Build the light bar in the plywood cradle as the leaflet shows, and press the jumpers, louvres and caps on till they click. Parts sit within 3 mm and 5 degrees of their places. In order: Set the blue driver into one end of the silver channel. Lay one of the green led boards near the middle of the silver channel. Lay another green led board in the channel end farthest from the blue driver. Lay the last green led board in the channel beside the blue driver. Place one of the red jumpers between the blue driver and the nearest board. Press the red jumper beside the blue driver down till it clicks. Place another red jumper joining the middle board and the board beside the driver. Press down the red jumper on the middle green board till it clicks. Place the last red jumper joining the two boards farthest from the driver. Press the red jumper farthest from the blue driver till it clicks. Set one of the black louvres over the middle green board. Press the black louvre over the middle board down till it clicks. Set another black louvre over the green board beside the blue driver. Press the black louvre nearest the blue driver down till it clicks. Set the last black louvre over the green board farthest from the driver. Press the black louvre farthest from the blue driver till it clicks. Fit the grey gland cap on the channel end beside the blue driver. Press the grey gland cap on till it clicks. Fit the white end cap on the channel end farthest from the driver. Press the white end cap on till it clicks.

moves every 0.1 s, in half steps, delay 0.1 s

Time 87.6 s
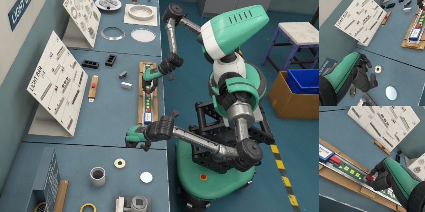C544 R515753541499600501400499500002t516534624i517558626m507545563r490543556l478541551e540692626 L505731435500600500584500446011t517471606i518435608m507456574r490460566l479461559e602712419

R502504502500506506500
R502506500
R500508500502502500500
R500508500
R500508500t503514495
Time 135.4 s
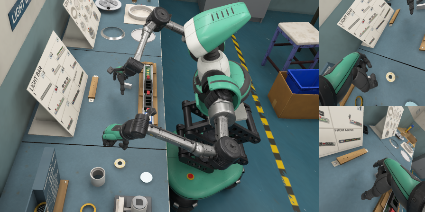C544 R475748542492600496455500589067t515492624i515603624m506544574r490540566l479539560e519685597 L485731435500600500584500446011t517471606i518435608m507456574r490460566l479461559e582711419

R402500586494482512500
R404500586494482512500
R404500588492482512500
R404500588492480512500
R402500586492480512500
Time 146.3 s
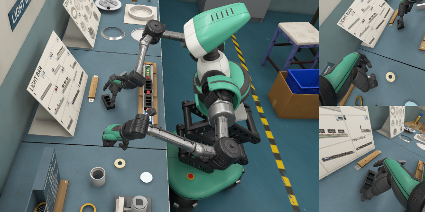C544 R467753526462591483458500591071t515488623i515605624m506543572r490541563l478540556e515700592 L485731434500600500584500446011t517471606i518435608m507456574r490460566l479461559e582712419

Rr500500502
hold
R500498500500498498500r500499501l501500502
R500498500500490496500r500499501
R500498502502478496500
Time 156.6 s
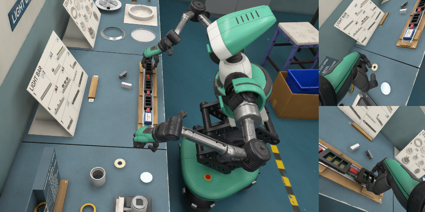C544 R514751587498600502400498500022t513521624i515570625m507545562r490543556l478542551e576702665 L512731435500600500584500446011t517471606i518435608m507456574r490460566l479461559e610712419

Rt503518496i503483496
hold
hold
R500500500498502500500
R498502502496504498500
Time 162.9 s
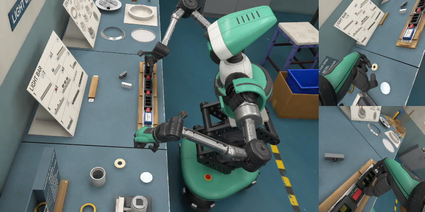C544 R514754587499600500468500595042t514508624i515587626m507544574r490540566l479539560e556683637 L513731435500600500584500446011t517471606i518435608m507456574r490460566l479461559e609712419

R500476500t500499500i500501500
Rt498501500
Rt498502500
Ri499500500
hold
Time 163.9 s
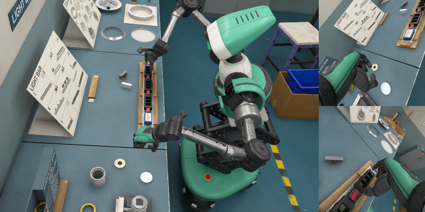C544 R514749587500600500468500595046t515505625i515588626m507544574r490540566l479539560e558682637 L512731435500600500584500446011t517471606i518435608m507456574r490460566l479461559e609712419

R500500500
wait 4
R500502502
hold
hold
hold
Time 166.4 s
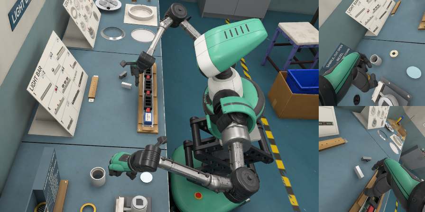C544 R496748556500600500469500595046t515505625i515588626m507544574r490540566l479539560e541682606 L494731403500600500584500446011t517471606i518435608m507456574r490460566l479461559e591712387

hold
hold
hold
R494500510500512500500i500501500
R486498522500524500500t500501500i500499500l500500499
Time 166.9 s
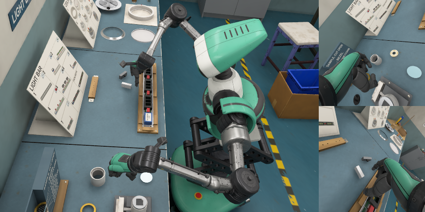C544 R496748556500600500469500595046t515505625i515588626m507544574r490540566l479539560e541682605 L494731403500600500584500446011t517471606i518435608m507456574r490460566l479461559e591712387

R475498536500540500500t500507500i500494500m500500498r500500498l500501498e500488488
R467498545500552500500t500499500i500501500m499500500r499500500l500501500e496488482
R463498551500560500500t500506500i500495500m500500499r500500499l500500499e492500488
R463500555502562500500t500498500i500502500m500500501r500500501l500500501
R463502555502562500500
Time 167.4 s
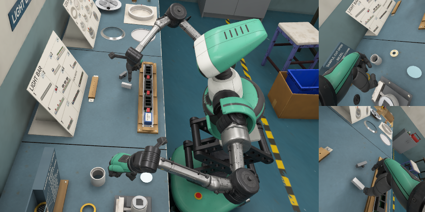C544 R489748565500600500506500600042t515508625i515586626m506544573r490540565l479539559e540681603 L494731403500600500584500446011t517471606i518435608m507456574r490460566l479461559e591712387

R465504553500560500500
R469512543500554502500
R477520534502542502500
R488524520502524500500
R496522508500508500500
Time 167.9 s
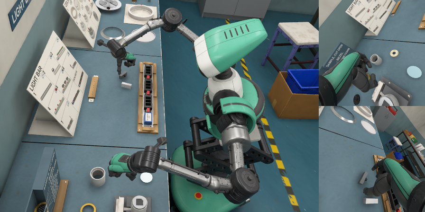C544 R481751578500600500556500583043t515507625i515587626m506544574r490540566l479539560e535688601 L494731403500600500584500446011t517471606i518435608m507456574r490460566l479461559e591712387

R500512500
hold
R500500500
hold
hold
hold
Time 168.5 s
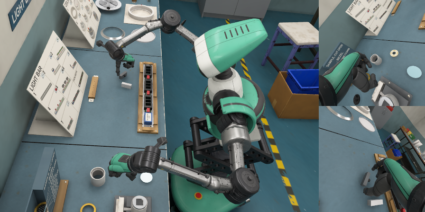C544 R480754579500600500557500582043t515507625i515587626m506544574r490540566l479539560e535689601 L494731403500600500584500446011t517471606i518435608m507456574r490460566l479461559e591712387

R500512502
R500524506t500501500
R500530506t500503500i500498500
R500526502
R500516500t500503500i500498500
R500506500t500502500i500497500
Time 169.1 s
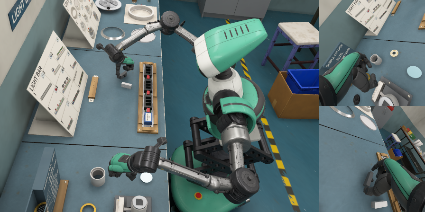C544 R480759580500600500557500582041t515509625i515586626m506544574r490540566l479539560e534691601 L494731403500600500584500446011t517471606i518435608m507456574r490460566l479461559e591712387

R500502500t500502500
Rt500503500i500497500
R500502500i500497500
Rt500503500i500496500
R502492500t500503500i500496500
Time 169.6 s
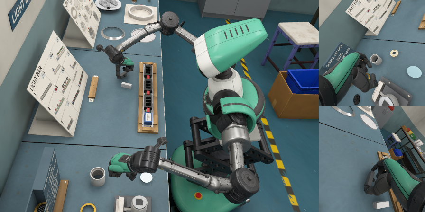C544 R480761579500600500557500582035t515513625i515582626m506544574r490540566l479539560e534692601 L494731403500600500584500446011t517471606i518435608m507456574r490460566l479461559e591712387

R502482500t500503500i500495500
R500472500t500499500i500499500
R500470500t501506499i501493499m500500499r500500499l500500499
R500480500t501513498i501487498m500500497r500500497l500500497
Rt501518497i502483497l501500497
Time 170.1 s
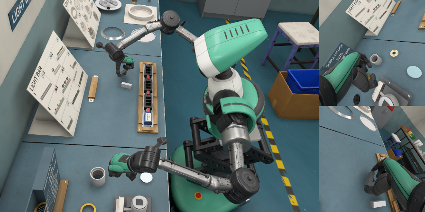C544 R480756579500600500557500582032t515514625i515578626m506544574r490540566l478539559e534690602 L494731403500600500584500446011t517471606i518435608m507456574r490460566l479461559e591712387

Rm500500497r500500497
Rt501519497i502481496m500500497r500500497l501501498
R502496500m500500497l501501498
R504480494m500500497r500500497l500500498e504484494
R508466482500502500500m500500497r500500497l500500498
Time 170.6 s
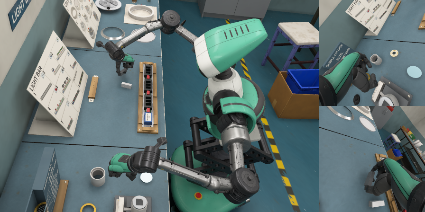C544 R480755579500600500557500582030t515515624i515577625m506544569r490540561l479540555e534689602 L494731403500600500584500446011t517471606i518435608m507456574r490460566l479461559e591712387

R519464450500512500500
R531474419498522498500i502482497m500500497r500501497l500501498
R540486399498530498500
R544494391498534498500
R546498389498536498500m500501498r500501499l500501499e483500450
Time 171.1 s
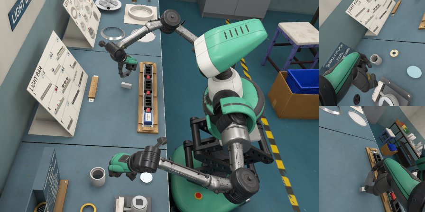C544 R486748564500600499567500574030t515515624i515577625m506544564r490541557l478541552e533686595 L494731403500600500584500446011t517471606i518435608m507456574r490460566l479461559e591712387

R546500389496536496500e487496448
R546500389496536496500e487500448
R546500389496536498500r499501499l500500499
R546500389496536498500
R546500389496536498500
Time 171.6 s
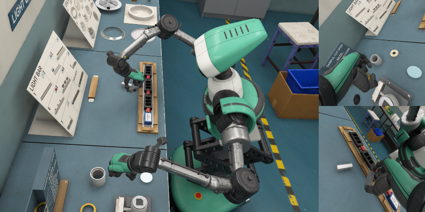C544 R498748535502600497587500549031t515515624i515577625m506545562r490542556l478542551e529686582 L494731403500600500584500446011t517471606i518435608m507456574r490460566l479461559e591712387

R546500387496536500500
R546502387494538500500
R546500389494538500500e499500452
R544502393494536498500e503496452
R538504405496528500500e503502456
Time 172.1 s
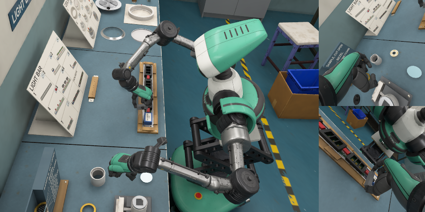C544 R510748506501600494598500518030t515515624i515577625m506545562r490542556l478542551e528687569 L494731403500600500584500446011t517471606i518435608m507456574r490460566l479461559e591712387

R531508423496522500500e501506462
R519514452498514500500
R506512478
R502508494
R502504500498500500500
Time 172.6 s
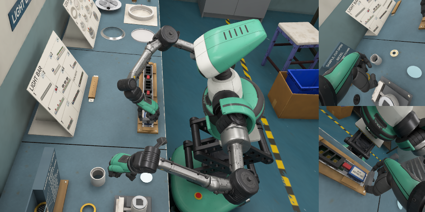C544 R516750489500600493600500501030t515515624i515577625m506545562r490542556l478542551e528688560 L494731403500600500584500446011t517471606i518435608m507456574r490460566l479461559e591712387

hold
hold
hold
R502500500
R504504502498500500500
R504506504
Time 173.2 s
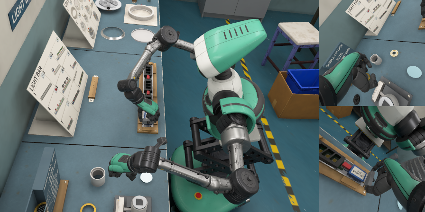C544 R516751489500600492600500501030t515515624i515577625m506545562r490542556l478542551e528688560 L494731403500600500584500446011t517471606i518435608m507456574r490460566l479461559e591712387

R502508504
R500510502
R500512500
R502512500
R502510500
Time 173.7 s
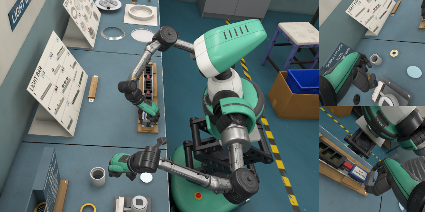C544 R517753489500600491600500501030t515515624i515577625m506545562r490542556l478542551e527689561 L494731403500600500584500446011t517471606i518435608m507456574r490460566l479461559e591712387

R500508500
R500506500
hold
R500502502
R500504502
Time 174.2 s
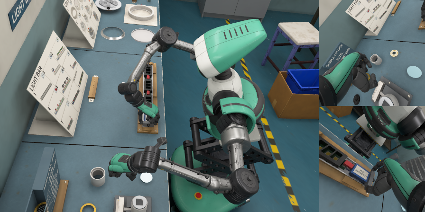C544 R517756489501600491600500501030t515515624i515577625m506545562r490542556l478542551e527690561 L494731403500600500584500446011t517471606i518435608m507456574r490460566l479461559e591712387

R500506502
R502506502
R502506502
R500506500
hold
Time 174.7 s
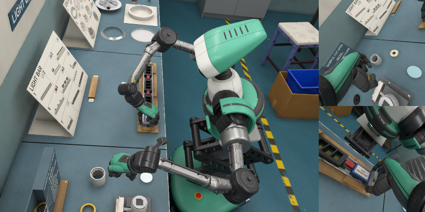C544 R517757490500600491600500501030t515515624i515577625m506545562r490542556l478542551e527691562 L494731403500600500584500446011t517471606i518435608m507456574r490460566l479461559e591712387

R500498500
hold
hold
R502500502
hold
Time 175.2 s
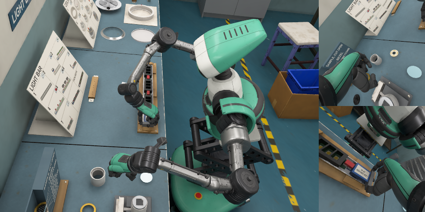C544 R517757490501600491600500501030t515515624i515577626m506545562r490542556l478542551e527691561 L494731403500600500584500446011t517471606i518435608m507456574r490460566l479461559e591712387

Rt503519497r500501500
R500500500t502509499i501491499
R500502500t499500500i500499500r500499500
Rt499499500i500501500r500499500
R500500500t499499500i500501500
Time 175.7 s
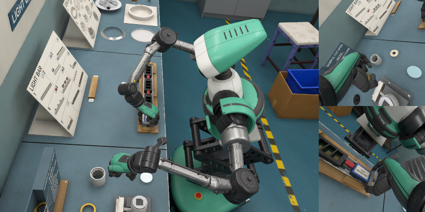C544 R517757490500600491600500501032t515515624i515577626m506545562r490543556l478542551e527691562 L494731403500600500584500446011t517471606i518435608m507456574r490460566l479461559e591712387

R500498500t500498500i500502500
Rt500497500i500502500
R502486500t501494500i500506500m500499504r500499502l501499503
R502468500t501496500m500499506r500499506l500499503
R510464500502500500500m500500506l501498506
R526480498508500500500m500500506l500499503
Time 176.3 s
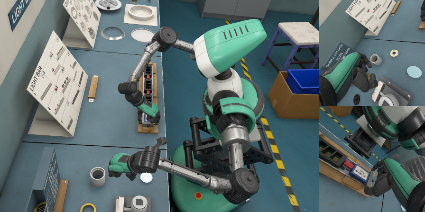C544 R517754490501600491600500501040t515509624i515584626m506544566r490541558l478541553e527690562 L494731403500600500584500446011t517471606i518435608m507456574r490460566l479461559e591712387

R540496497512500500500m500500506r500500502
R544502497512500500500t500501500r500500502l500500502
R534506499510500500500r500500502e500502498
R518510498r500500502e494514498
R504512500r500500502l501500502e494514502
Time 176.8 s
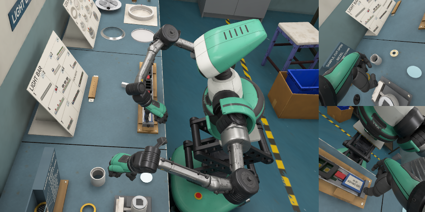C544 R525752489500600499600500501041t515509624i515585626m506544574r490541563l478540557e529687561 L494731403500600500584500446011t517471606i518435608m507456574r490460566l479461559e591712387

R498514500e496510502
R500520500r500500502
R500526500
R498530502
R496536502
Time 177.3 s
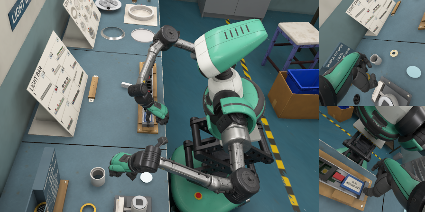C544 R526753489498600500600502501042t516507624i515585626m506544574r490541566l479540559e528688561 L494730403499600500584500446011t517471606i518435608m507456574r490460566l479461559e591712387

R496538502t499502501
hold
R494528504
R494512502t498503501
R494496502t499503501
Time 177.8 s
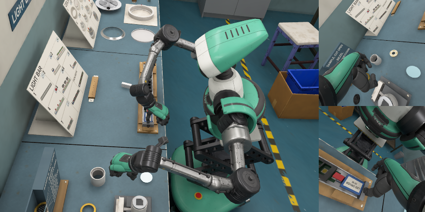C544 R526754489495600500600505501041t515508624i515585626m506544574r490541566l479540559e528687561 L495731403500600500584500446011t517471606i518435608m507456574r490460566l479461559e591712387

R496480502
R500474502
R502482500t500499500
R502494500
hold
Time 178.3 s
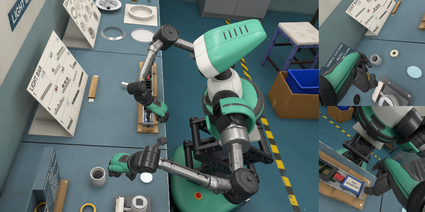C544 R526750489500600500600500501040t514510625i515585626m506544574r490541566l479540559e528687561 L494730403500600500584500446011t517471606i518435608m507456574r490460566l479461559e591712387

hold
R492496514500488500500t501497500i500502500
R485490528500474500500
R477492540500458500500t500497500
R473496548500446500500
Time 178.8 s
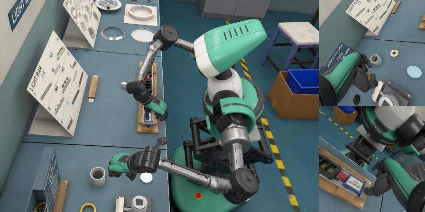C544 R524749493500600500599500514043t515507625i515587626m506544574r490541566l479540559e528688561 L494731403500600500584500446011t517471606i518435608m507456574r490460566l479461559e591712387

R471498551500438500500
R471498553500436500500
R471500553500434500500e502492504
R471500553502434500500
R471500553502434500500
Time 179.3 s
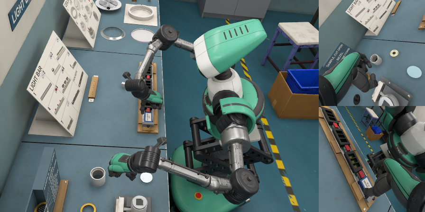C544 R517748505500600499580500560044t515506625i515587626m506544574r490541566l479540559e528688563 L494731403500600500584500446011t517471606i518435608m507456574r490460566l479461559e591712387

R469500553500434502500e512470520
R469500553500434502500e516462522
R471498553500434500500e522454524
R471500553502434500500e519464534
R471500553502434500500e515476546
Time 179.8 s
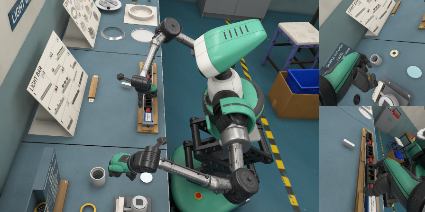C544 R508748521500600499527501596044t515506625i515587626m506544574r490541566l479540559e532678571 L494731403500600500584500446011t517471606i518435608m507456574r490460566l479461559e591712387

R471500553500434500500e515482556
R469498553500434500500e521476558
R471500553500436500500e523482564
R471498551500436500500e525490572
R471500551500436500500e527498580
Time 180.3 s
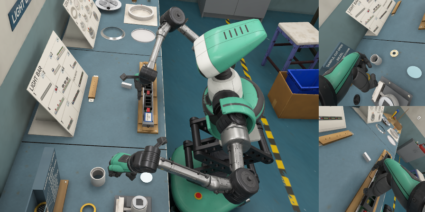C544 R500748535501600500468500595044t515506625i515587626m506544574r490541566l479540559e537674588 L494731403500600500584500446011t517471606i518435608m507456574r490460566l479461559e591712387

R471500553500434500500e532502585
R473500554500434500500e536512591
R473502554500434500500e534540601
R471504553500436500500e538550601
R471508551500438500500e542560597
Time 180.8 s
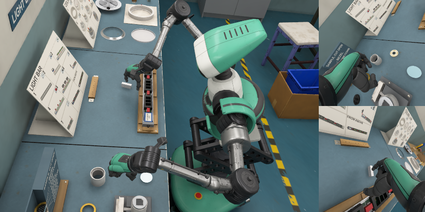C544 R493749549501600500420501560044t515506625i515587626m506544574r490541566l479540559e546681612 L494731403500600500584500446011t517471606i518435608m507456574r490460566l479461559e591712387

R475512546500444502500e542562583
R479518540500454502500
R486520524500472500500
R494520510500486500500
R500514502
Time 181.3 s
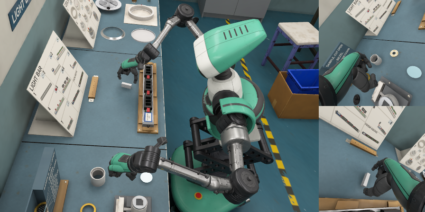C544 R487753558501600500403500524044t515506625i515587626m506544574r490541566l479540559e554692626 L494731403500600500584500446011t517471606i518435608m507456574r490460566l479461559e591712387

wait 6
R500498500
hold
hold
hold
R500510500
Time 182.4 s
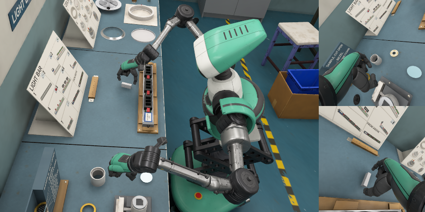C544 R487754558500600500403500523044t515506625i515587626m506544574r490541566l479540559e554692626 L494731403500600500584500446011t517471606i518435608m507456574r490460566l479461559e591712387

R500522500t500501500i500498500
R500528500t500503500i500496500
R500524500i500496500
R500514500t500503500i500496500
R500506500t500503500i500495500
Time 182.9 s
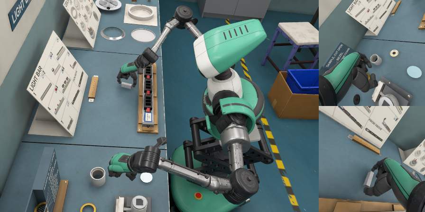C544 R487759558500600500403500523040t515509625i515583626m506544574r490541566l479540559e553693626 L494731403500600500584500446011t517471606i518435608m507456574r490460566l479461559e591712387

R500504500
Rt500503500i500495500
R500502500t500503500i500495500
Rt500503500i500495500
R500492500t500501500i500497500
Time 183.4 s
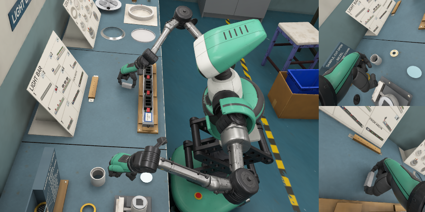C544 R487760558500600500403500523034t515512625i515577626m506544574r490541566l479540559e552694625 L494731403500600500584500446011t517471606i518435608m507456574r490460566l479461559e591712387

R500482500t501508499i501491498m500500499r500500498l500500499
R500472500t501515498i501485497m500500497r500500497l500500497
R502470500t502518498i502484497
R500480500t501520497i502483496m500500497r500500497l501500497
R500492500i502482496m500500497r500500497
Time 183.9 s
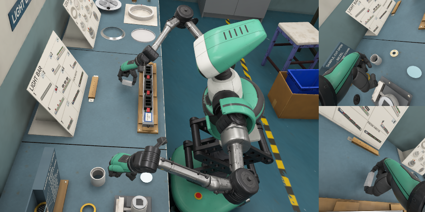C544 R487755558500600500403500523031t515513625i515575625m506544571r490541563l479540557e553693626 L494731403500600500584500446011t517471606i518435608m507456574r490460566l479461559e591712387

Rm500500497l501501498
Rt501518497m500500497r500500497l500500498
R500498500
R500488500m500500497r500501497l500500498
R502476500
